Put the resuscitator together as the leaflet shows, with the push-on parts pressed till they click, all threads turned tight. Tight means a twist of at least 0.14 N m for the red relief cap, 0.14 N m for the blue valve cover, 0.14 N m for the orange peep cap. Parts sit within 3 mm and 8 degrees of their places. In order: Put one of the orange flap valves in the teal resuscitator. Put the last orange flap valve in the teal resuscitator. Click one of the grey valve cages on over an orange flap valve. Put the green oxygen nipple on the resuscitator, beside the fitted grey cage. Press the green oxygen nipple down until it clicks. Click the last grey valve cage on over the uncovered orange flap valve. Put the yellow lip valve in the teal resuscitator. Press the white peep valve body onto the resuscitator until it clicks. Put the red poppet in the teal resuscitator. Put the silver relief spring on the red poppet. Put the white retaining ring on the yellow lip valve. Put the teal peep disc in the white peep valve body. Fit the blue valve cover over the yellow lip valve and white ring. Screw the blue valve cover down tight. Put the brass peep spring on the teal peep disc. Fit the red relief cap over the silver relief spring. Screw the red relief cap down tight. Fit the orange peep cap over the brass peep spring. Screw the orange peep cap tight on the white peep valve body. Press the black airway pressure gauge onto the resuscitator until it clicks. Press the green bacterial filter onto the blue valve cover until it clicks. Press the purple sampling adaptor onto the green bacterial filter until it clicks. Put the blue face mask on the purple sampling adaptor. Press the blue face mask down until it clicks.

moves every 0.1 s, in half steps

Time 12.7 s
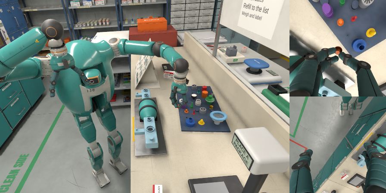C532 R423594420499600501575500566126t500425646i512574647m488574647e357569407 L543647457500600500572500430002t500510645i512488647m488496645e524593529

L403460507
L403464520
L407468535500502500500
L410472548
L419476562
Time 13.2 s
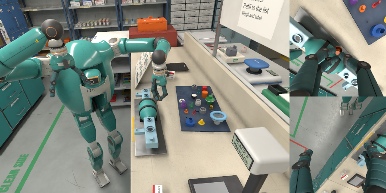C532 R423594420499600501575500566126t500425646i512574647m488574647e357569407 L520638462501600500571499430002t500510645i512488647m488496645e527588537

L429482574
L440488585
L451492592500502503500
L463498600
L473504600
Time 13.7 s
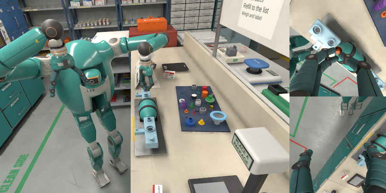C532 R423594420499600501575500566126t500425646i512574647m488574647e357569407 L502635486501600499571499429002t500510645i512488647m488496645e530584555

L481508588e498484579
L489512571
L493514552
L498516533
L500512516
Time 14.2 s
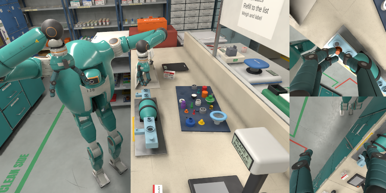C532 R423594420499600501575500566126t500425646i512574647m488574647e357569407 L499637503500600499571499429002t500510645i512488647m488496645e529582572

L501510507
hold
L500502500
hold
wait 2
L502508499504502502500i500506498
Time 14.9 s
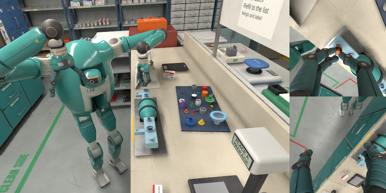C532 R423594420499600501575500566126t500425646i512574647m488574647e357569407 L499639504500600500571500429002t500510645i512488647m488496645e529582573

L502516499508502504500
L502522499511500504500
L500524497511500504500
L500522497
L500520500501500502500
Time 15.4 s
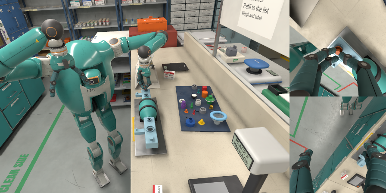C532 R423594420499600501575500566126t500425646i512574647m488574647e357569407 L499644504497600507570508429002t500510645i512488647m488496645e530586568

L500516500
L500512500
L500508500
L500504500
Lt500498500i500507497
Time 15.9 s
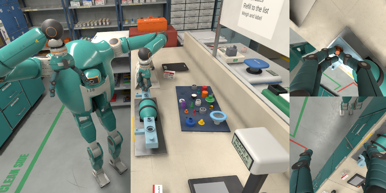C532 R423594420499600501575500566126t500425646i512574647m488574647e357569407 L499647504497600507570507429001t500510644i512488647m488496645e530587568

hold
Lt500499500i500505498
L500502500500498500500i500502500
Lt500501500i500499500m500499500
L500500500t500503500i500498500m500497500
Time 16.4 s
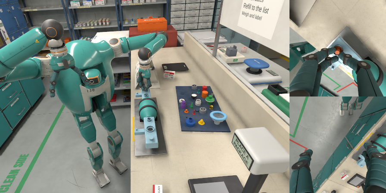C532 R423594420499600501575500566126t500425646i512574647m488574647e357569407 L499647504497600507571507430002t500510644i512487647m488496645e530587568

Lt500504500i500497499m500496500
Lt500505500i500496499m500495500
Lt500507501m500491501
Lt500506501i500498500m500492501
Lt500503501m500493501
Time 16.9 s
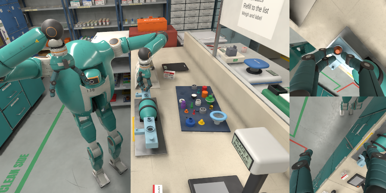C532 R423594420499600501575500566126t500425646i512574647m488574647e357569407 L499647504497600507571507430016t500517645i512482646m488487646e530587568

hold
hold
L500486500
L500466500497498500500
L504438499495498497500
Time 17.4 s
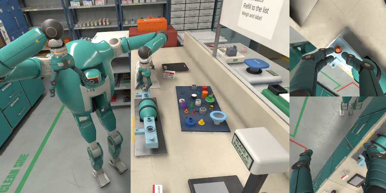C532 R423594420499600501575500566126t500425646i512574647m488574647e357569407 L499643504497600506571507430019t500518645i512482646m488483646e530585569

L507414496495498497500
L518400490496494498500
L529398484496488498500
L544404475497482497500e493464488
L556414467497478497500
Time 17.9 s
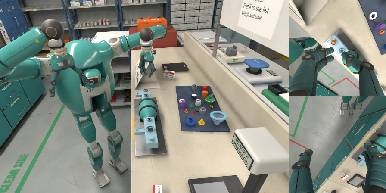C532 R423594420499600501575500566126t500425646i512574647m488574647e357569407 L506618500499600501577502436019t500518645i512482646m488483646e528576569

L571430460497472497500
L581446454499468498500e496478464
L588464449500466500500e494476458
L592480448502464499500e493478454
L595498446500462497500e494484451
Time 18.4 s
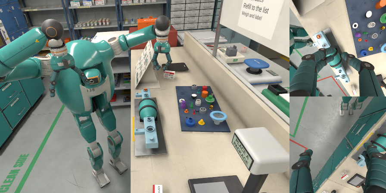C532 R423594420499600501575500566126t500425646i512574647m488574647e357568407 L527605489499600501592502461019t500518645i512482646m488483646e526570559

L595518446500462497500
L592536448499464498500
L586552453499466498500
L577570458499470496500
L566582461499474496500
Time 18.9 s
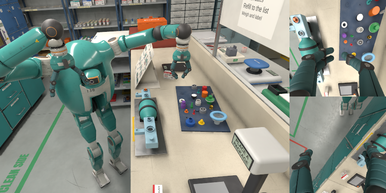C532 R423594420499600501575500566126t500425646i512574647m488574647e357569407 L551615476499600500600501492019t500518645i512482646m488483646e526574544

L554594468499478498500
L542600476499484498500
L529596484499490498500
L515582490499494498500
L509562495500496500500
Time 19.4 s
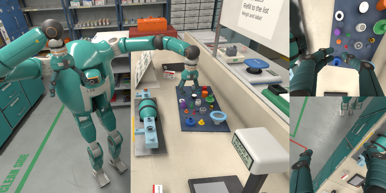C532 R423594420499600501575500566126t500425646i512574647m488574647e357569407 L561639470499600500600501506019t500518645i512482646m488483646e526585536

L503544497500498500500
L502526499
L500514500
L500506500
L500504500
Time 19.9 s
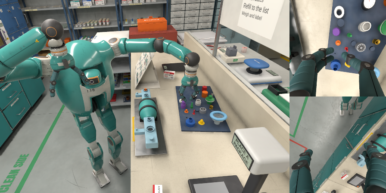C532 R423594420499600501575500566126t500425646i512574647m488574647e357569407 L562646470499600500600501507019t500518645i512482646m488483646e527589536

hold
hold
hold
Le498488501
L498500501e496476498
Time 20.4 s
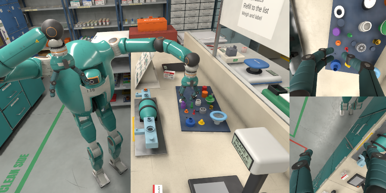C532 R423594420499600501575500566126t500425646i512574647m488574647e357569407 L562646470499600500600501507019t500518645i512482646m488483646e527588536

Le495468497
Le493466495
Le494470492
Le491470492
Le490468490
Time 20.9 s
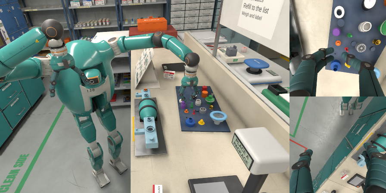C532 R423594420499600501575500566126t500425646i512574647m488574647e357569407 L562646470499600500600501507019t500518645i512482646m488483646e525580534

Le488470489
Le489472486
Le486472486
Le486474483
L501498502e485474484
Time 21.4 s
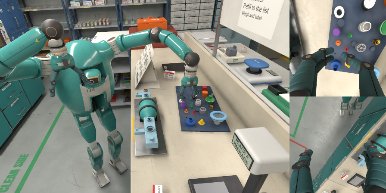C532 R423594420499600501575500566126t500425646i512574647m488574647e357569407 L561646470499600500600501507019t500518645i512482646m488483646e521572531

Le485478481
Le483478483
hold
hold
hold
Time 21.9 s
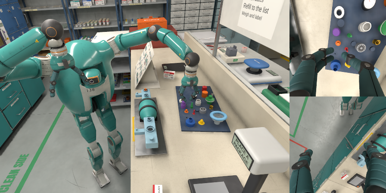C532 R423594420499600501575500566126t500425646i512574647m488574647e357569407 L562646470499600500600501507019t500518645i512482646m488483646e518568527

L500514500502500499500
L500530500e508520501
L499552498e515538503
L502568499e516546500
L502566499
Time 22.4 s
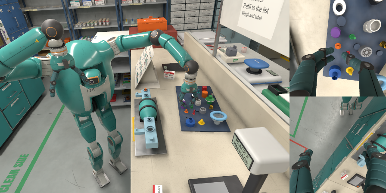C532 R423594420499600501575500566126t500425646i512574647m488574647e357569407 L562658470500600501600500507019t500518645i512482646m488483646e521575527

L499556498t500496500i500503500m500503500
L499542498t500495500i500504500m500504500
L500532500t500495500i500504500m500504500
L500518500t500495500i500504500m500504500
Lt500495500i500504500m500504500
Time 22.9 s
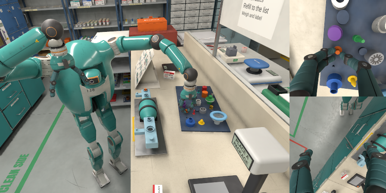C532 R423594420499600501575500566126t500425646i512574647m488574647e357569407 L562667469500600500600500507008t500512646i512487646m488488646e522581526

Lt500495500i500504500m500504500
Lt500501500i500499500m500505500
hold
Lm500505500
Lt500497499i500502500m500500499
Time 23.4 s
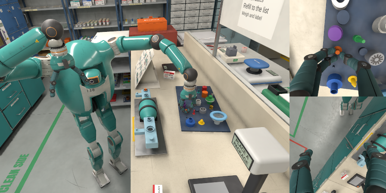C532 R423594420499600501575500566126t500425646i512574647m488574647e357569407 L562667469500600500600500507005t500512646i512486647m488494646e522581526

Lt500493498i500505499m500502499
Lm500501499
Lt500498499i500503499m500499500
L500498500t500505500i500499499m500493501
Lt500509500i500496499m500489501
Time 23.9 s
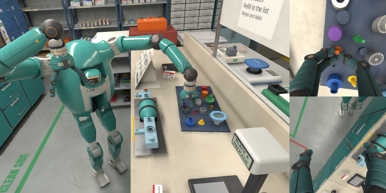C532 R423594420499600501575500566126t500425646i512574647m488574647e357569407 L562666469500600500600500507006t500512645i512486646m488491646e522581526

Lt500508501i500496500
Lt500505500
Lt500502500m500497500
L500498500
L500488500
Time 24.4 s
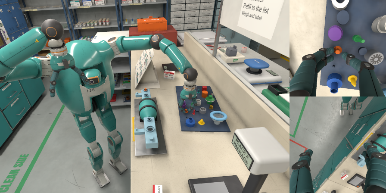C532 R423594420499600501575500566126t500425646i512574647m488574647e357569407 L562666469500600500600500507018t500518645i512483647m488483646e522581526

L500474500
L502452499
L502434499
L500432500
L500444500
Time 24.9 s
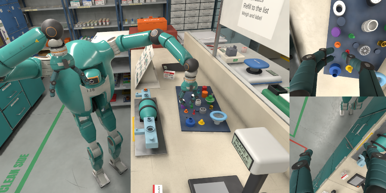C532 R423594420499600501575500566126t500425646i512574647m488574647e357569407 L562652469500600500600500507018t500518645i512483647m488483646e521574528

L500460500
L500474500
L500482500
L502488499
hold
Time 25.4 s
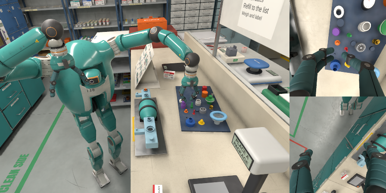C532 R423594420499600501575500566126t500425646i512574647m488574647e357569407 L562646469500600500600500507018t500518645i512483647m488483646e520571529

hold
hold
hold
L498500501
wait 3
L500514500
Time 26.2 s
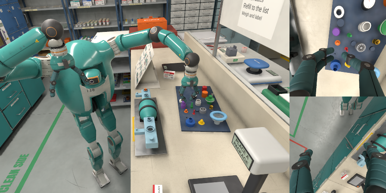C532 R423594420499600501575500566126t500425646i512574647m488574647e357569407 L562646469500600500600500507018t500518645i512483647m488483646e520570529

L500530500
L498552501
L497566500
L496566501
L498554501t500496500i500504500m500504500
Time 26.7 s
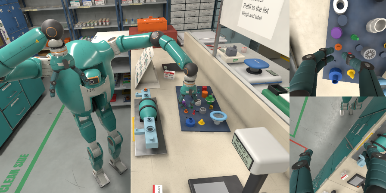C532 R423594420499600501575500566126t500425646i512574647m488574647e357569407 L561661470500600501600500507018t500518645i512483647m488483646e521577528

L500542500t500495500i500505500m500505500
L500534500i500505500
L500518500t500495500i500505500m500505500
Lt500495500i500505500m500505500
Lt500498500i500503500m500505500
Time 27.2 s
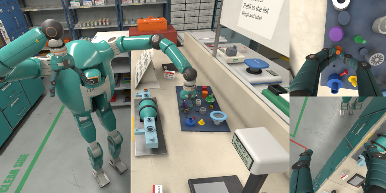C532 R423594420499600501575500566126t500425646i512574647m488574647e357569407 L561666470500600500600500507006t500512646i512488647m488490647e522581527

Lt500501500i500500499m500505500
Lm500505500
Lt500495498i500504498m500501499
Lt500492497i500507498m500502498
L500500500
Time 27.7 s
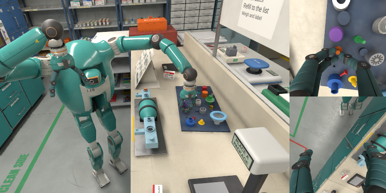C532 R423594420499600501575500566126t500425646i512574647m488574647e357569407 L561666470500600500600500507002t500510645i512488647m488495645e522581527

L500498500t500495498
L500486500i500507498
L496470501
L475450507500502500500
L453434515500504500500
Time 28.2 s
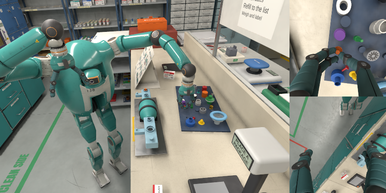C532 R423594420499600501575500566126t500425646i512574647m488574647e357569407 L558659471500600500600500506001t500510645i512488647m488495645e522576529

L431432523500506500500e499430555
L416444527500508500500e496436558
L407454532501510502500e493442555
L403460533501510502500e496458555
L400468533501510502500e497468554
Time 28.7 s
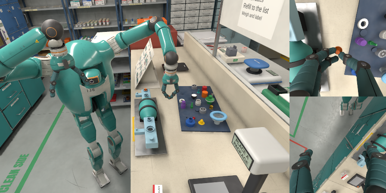C532 R423595420499600501575500566126t500425646i512574647m488574647e357569407 L537646477500600500600500499001t500510645i512488647m488495645e521559544

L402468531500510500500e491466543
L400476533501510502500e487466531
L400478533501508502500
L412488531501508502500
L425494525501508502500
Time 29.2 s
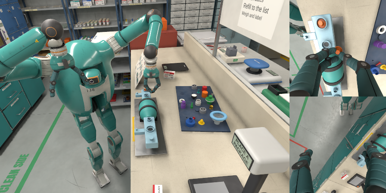C532 R423594420499600501575500566126t500425646i512574647m488574647e357569407 L508640486501600500599499489001t500510645i512488647m488495645e517551553

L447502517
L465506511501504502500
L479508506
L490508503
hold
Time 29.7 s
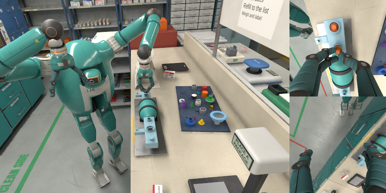C532 R423594420499600501575500566126t500425646i512574647m488574647e357569407 L501641488500600501599500487001t500510645i512488647m488495645e517550553

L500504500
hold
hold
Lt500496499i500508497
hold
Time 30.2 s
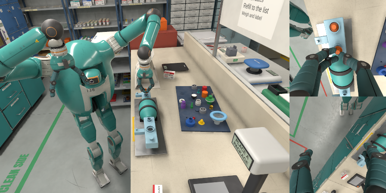C532 R423594420499600501575500566126t500425646i512574647m488574647e357569407 L501641488500600501599500487001t500510645i512489647m488495645e517550553

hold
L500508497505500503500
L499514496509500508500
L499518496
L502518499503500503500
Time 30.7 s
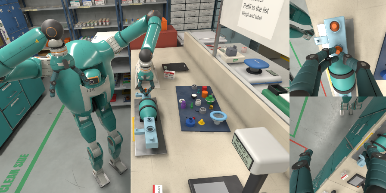C532 R423594420499600501575500566126t500425646i512574647m488574647e357569407 L501645488496600505599504487001t500510645i512489647m488495645e517552549

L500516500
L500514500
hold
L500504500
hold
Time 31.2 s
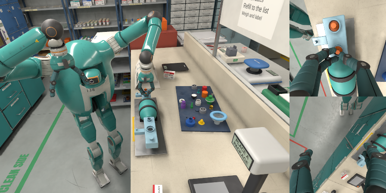C532 R423594420499600501575500566126t500425646i512574647m488574647e357569407 L501646488496600505599504487001t500510645i512489647m488495645e518553548

hold
L498502501500498500500t500498499i500504498
L498500501t500501500i500501500
Lt500501500i500499500m500498500
Lt500503500i500497500m500497500
Lt500504500i500496499m500495500
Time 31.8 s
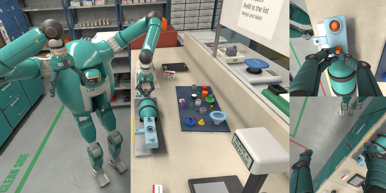C532 R423594420499600501575500566126t500425646i512574647m488574647e357569407 L501646488496600505599504488004t500512645i512487648m488494645e518553548

Lt500507500i500494499m500491501
Lt500507500i500496499m500491501
Lt500504500i500498500m500493501
Lt500501500m500496501
Li500501500
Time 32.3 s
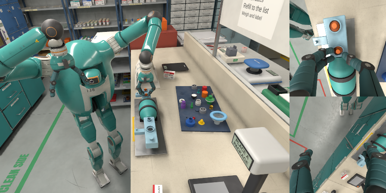C532 R423594420499600501575500566126t500425646i512574647m488574647e357569407 L501646488496600505599504488019t500519645i512482647m488484646e518553548

L500498500
L502486499499500498500
L507472502497500497500
L532468520495502497500
L562470537495504497500t500504500i500495500m500495500e506498570
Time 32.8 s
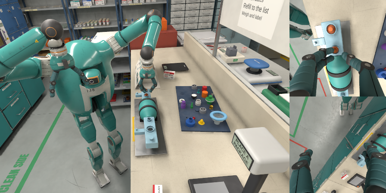C532 R423594420499600501575500566126t500425646i512574647m488574647e357569407 L506641490498600502599502487019t500519645i512483647m488483646e518551554

L582482549495504497500t500513500i500487500m500486500e509510580
L590492553496506498500e517534587
L594500555499506498500t500508500e516542577
L595504556502506499500e508532563
L593506553502506499500
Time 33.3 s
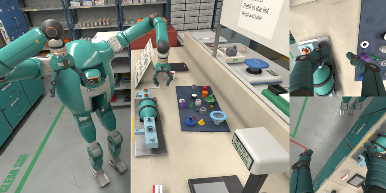C532 R423594420499600501575500566126t500425646i512574647m488574647e357569407 L528640504500600500598500482044t500531645i512470647m488470646e521559574

L591508555500506500500
L591512555500506500500
L593512553499506498500
L593512553500506497500
L593514553502506499500
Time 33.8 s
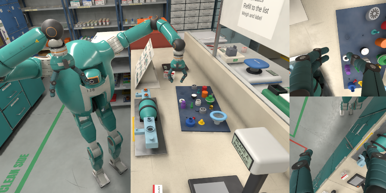C532 R423594420499600501575500566126t500425646i512574647m488574647e357569407 L555643520500600500597500477044t500531645i512470647m488470646e521565584

L591516552500506500500
L593520553500506500500
L591522555500506500500
L589522551500506497500
L578522545500506497500
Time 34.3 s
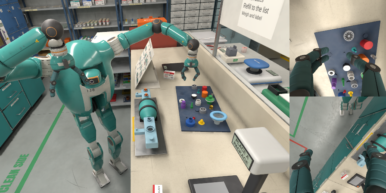C532 R423594420499600501575500566126t500425646i512574647m488574647e357569407 L579648535500600500596500471044t500531645i512470647m488470646e523570582

L564522538500506500500
L547520526
L531518516
L516512507
L507508505
